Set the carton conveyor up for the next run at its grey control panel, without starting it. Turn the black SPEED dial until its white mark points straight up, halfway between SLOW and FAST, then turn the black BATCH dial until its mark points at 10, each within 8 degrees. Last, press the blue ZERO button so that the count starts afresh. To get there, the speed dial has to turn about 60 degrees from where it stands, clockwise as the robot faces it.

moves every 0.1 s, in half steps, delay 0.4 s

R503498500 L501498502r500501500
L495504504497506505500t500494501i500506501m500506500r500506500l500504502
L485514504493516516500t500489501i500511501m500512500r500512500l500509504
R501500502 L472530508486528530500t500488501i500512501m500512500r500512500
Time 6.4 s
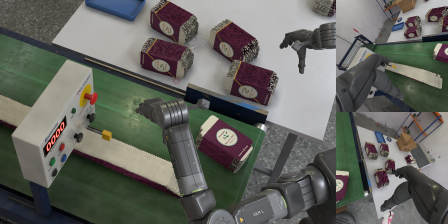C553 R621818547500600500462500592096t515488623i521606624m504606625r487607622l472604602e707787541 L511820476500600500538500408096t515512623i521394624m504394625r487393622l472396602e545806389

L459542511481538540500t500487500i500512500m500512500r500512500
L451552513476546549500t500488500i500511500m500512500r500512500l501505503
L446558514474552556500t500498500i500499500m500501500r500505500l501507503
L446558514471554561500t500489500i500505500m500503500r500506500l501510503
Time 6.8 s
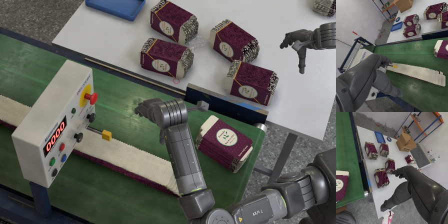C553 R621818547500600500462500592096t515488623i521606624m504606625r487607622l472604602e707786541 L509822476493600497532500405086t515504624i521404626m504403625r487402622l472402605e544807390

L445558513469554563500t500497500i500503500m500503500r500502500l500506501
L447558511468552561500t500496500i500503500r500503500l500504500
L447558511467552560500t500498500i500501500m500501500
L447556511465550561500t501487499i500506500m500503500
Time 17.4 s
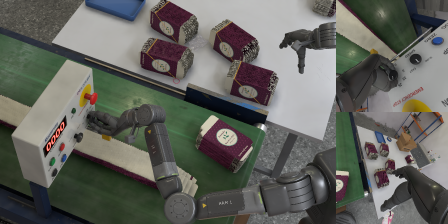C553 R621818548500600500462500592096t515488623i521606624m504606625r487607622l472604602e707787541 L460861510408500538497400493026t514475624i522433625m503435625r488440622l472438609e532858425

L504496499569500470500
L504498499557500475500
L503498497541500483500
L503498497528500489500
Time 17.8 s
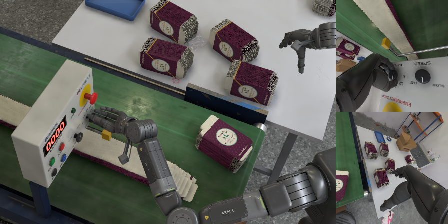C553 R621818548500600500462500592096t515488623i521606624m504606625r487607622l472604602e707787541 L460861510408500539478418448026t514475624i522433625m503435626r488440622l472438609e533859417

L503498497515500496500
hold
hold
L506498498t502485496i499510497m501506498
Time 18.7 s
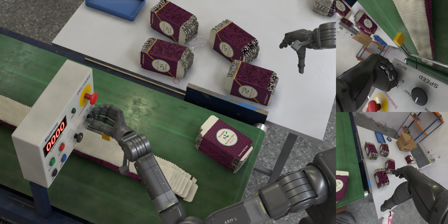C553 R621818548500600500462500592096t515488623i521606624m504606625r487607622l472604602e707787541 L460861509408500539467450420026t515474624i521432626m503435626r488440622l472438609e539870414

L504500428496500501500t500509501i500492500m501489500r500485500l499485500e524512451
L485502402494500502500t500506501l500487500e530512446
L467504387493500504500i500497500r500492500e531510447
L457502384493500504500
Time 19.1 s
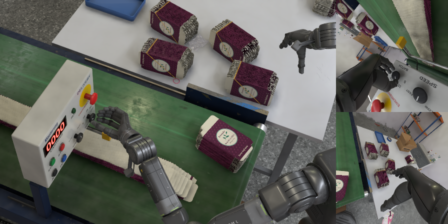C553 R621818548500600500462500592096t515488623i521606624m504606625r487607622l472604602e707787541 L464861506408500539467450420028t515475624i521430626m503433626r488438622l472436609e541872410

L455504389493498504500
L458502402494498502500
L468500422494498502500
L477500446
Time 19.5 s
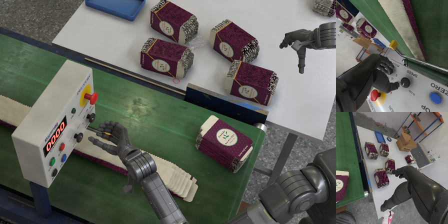C553 R621818548500600500462500592096t515488623i521606624m504606625r487607622l472604602e707786541 L463862490408500539467446422046t514483625i521423626m504423626r488424622l472421609e546874400

L491498474498500501500
hold
L501498502
hold
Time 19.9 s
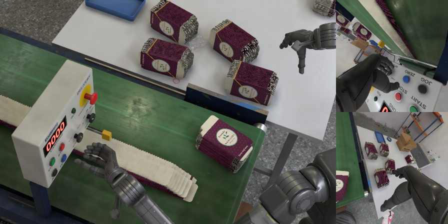C553 R621818547500600500462500592096t515488623i521606624m504606625r487607622l472604602e707786541 L454863470408500539468443425046t514483625i521423626m504422626r488423622l472421609e550874394

hold
hold
hold
hold
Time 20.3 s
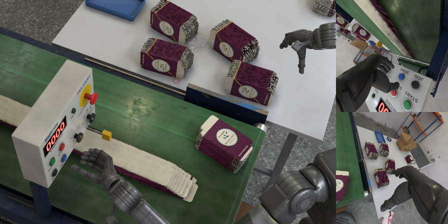C553 R621818547500600500462500592096t515488623i521606624m504606625r487607622l472604602e707786541 L453863466408500539468442425046t514483625i521423626m504422626r488423622l472421609e550874394

L501496504
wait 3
Lt501500500
Lt516493500i501490500m500496501r500499500
L503498500t542472492i502469496m500482502r499488501l499496500
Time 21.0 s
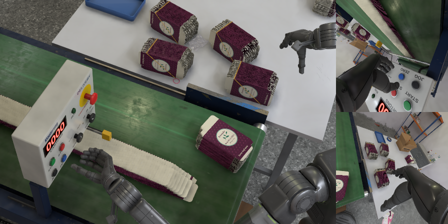C553 R621818547500600500462500592096t515488623i521606624m504606625r487607622l472604602e707786541 L453863467408500539468442425046t514483625i521423626m504422626r488423622l472421609e550874394

Lt552450477i504446481m500448493r498472499l495485496
Lt535436461i504451476m500441485r496445484l491470488
Lt503438456i503472482m501454480r496450480l491468483
Lt487460469i502489491m501478486r498471484l494477485
Lt489484489i501494494m500490491r499490492l497489491
Lt495500502i497506506m500501501r500497496l498494494
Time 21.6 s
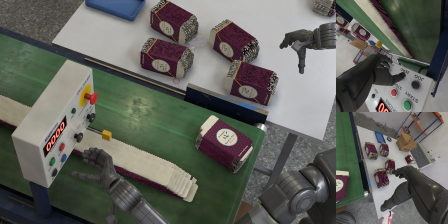C553 R621818547500600500462500592096t515488623i521606624m504606625r487607622l472604602e707786541 L453863467408500539468442425049t556459618i523391621m504399628r487410623l471415608e550874394

Lt496514511i491536523m499543518r501521512l499505503
Lt487528513i491570527m500589503r504571513l505540515
Lt476540508i496580514m502593465r506594478l514574497
Lt469542495i499552502m503557454r506571452l516569467
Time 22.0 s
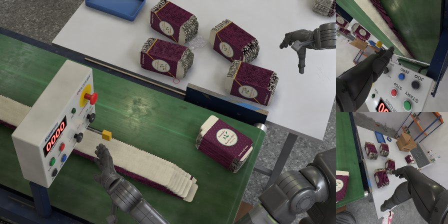C553 R621818547500600500462500592096t515488623i521606624m504606625r487607622l472604602e707786541 L453863467408500539468442425027t561399575i526361601m504352608r483361604l462382591e550874394

Lt476531493r503528454l505539461
Lt488514495l505509475
Lt495503497i500503499m500501494r500500492l503500493
L498498501t497502498i500503499m500500495r500500497l501500495
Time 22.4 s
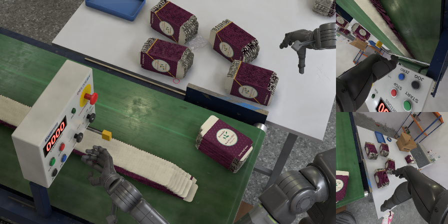C553 R621818547500600500462500592096t515488623i521606624m504606625r487607622l472604602e707786541 L453863467408500539468442425000t546425589i517425629m504439610r487432614l473423603e550874394

L487498506l501499496
L472496513i500503499
L463496518t499501500
L463498518
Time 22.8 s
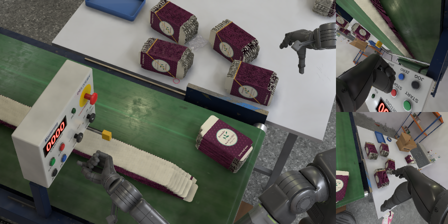C553 R621818547500600500462500592096t515488623i521606624m504606625r487607622l472604602e707786541 L453863467408500539468442425000t524453582i517448626m506457578r490460568l477462563e550874394

L470498515
L476498512
L484496509
L487496506i500499500
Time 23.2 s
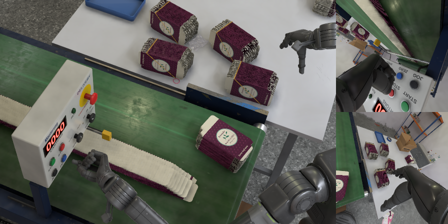C553 R621818547500600500462500593096t515488623i521606624m504606625r487607622l472604602e707786541 L448863469408500539468442425000t521455580i517451625m506457575r490460566l478461559e547871396

Li500499500
Li500498501
Li499496501
Li499498501
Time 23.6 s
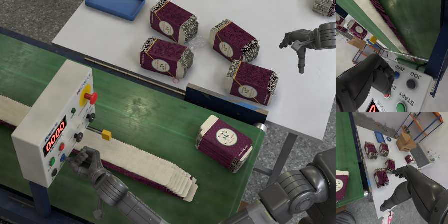C553 R621818547500600500462500592096t515488623i521606624m504606625r487607622l472604602e707786541 L443863471408500539468442425000t521456580i517453624m506457575r490460566l478461559e543868399

Li499500500
L500496503i500499500
L509496498
L528496489
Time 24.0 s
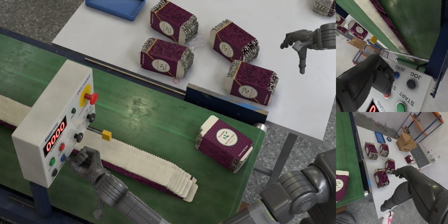C553 R621818547500600500462500592096t515488623i521606624m504606625r487607622l472604602e707786541 L443863471408500539468442425000t521456580i517452624m506457575r490460566l478461559e543868400

L551496480
L575496471
L590496463i500498501
L591496462
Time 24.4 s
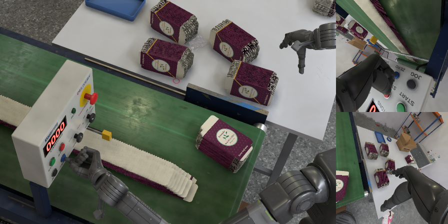C553 R621818547500600500462500593096t515488623i521606624m504606625r487607622l472604602e707786541 L443863471408500539468442425000t521456580i518454624m506457575r490460566l478461559e543868399

L582498464
L566498473
L548500480
L531498490
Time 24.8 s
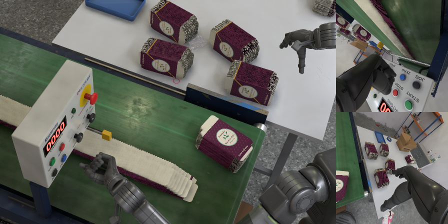C553 R621818547500600500462500592096t515488623i521606624m504606625r487607622l472604602e707786541 L457863465408500539468442425000t521456580i518454624m506457575r490460566l478461559e551875393

hold
L506498500
hold
hold
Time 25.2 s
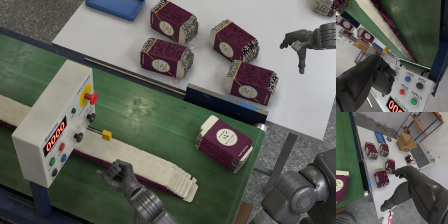C553 R621818547500600500462500592096t515488623i521606624m504606625r487607622l472604602e707786541 L469863459408500539468442425000t521456580i518452625m506457575r490460566l478461559e561882387

hold
Lt500500508i499491503m500500504r500500501
Lt498508529i499478504m499497520r500502513l500502506
Lt496533542i501458503m498475542r499493537l500499527
Lt495551533i503451498m498452543r497456553l496475546
Lt497545514i504463495m499443527r498439541l492441538
Lt498527500r499449516l493441516
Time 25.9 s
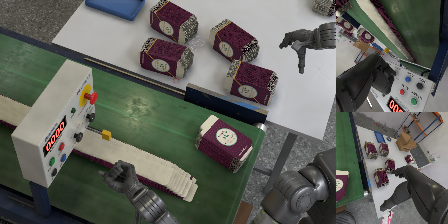C553 R621818547500600500462500592096t515488623i521606624m504606625r487607622l472604602e707786541 L470863459408500539468442425000t521456582i517450625m506457576r490460566l478461559e563882386

Lt499511498i502494498m500481500r500476500l499460495
Lr500487498l502488495
Li500499500l501493496
Lm500499500
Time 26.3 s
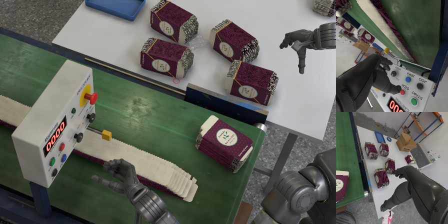C553 R621818547500600500462500592096t515488623i521606624m504606625r487607622l472604602e707786541 L470863459408500539468442425079t516501625i520400626m504413625r488424622l473437608e563882387

hold
hold
hold
hold
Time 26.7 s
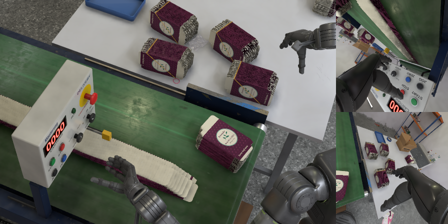C553 R621818547500600500462500592096t515488623i521606624m504606625r487607622l472604602e707786541 L470863459408500539468442425096t515512623i521394624m504394625r488395622l472398604e563882387

hold
hold
hold
hold
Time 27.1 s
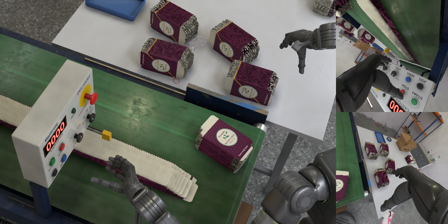C553 R621818547500600500462500592096t515488623i521606624m504606625r487607622l472604602e707786541 L470863459408500539468442425096t515512623i521394624m504394625r488394622l472395602e563882387

hold
hold
hold
hold
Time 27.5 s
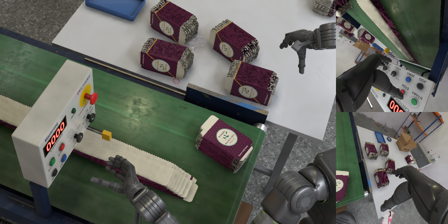C553 R621818547500600500462500592096t515488623i521606624m504606625r487607622l472604602e707786541 L470863459408500539468442425096t515512623i521394624m504394625r488394622l472395602e563882387

done
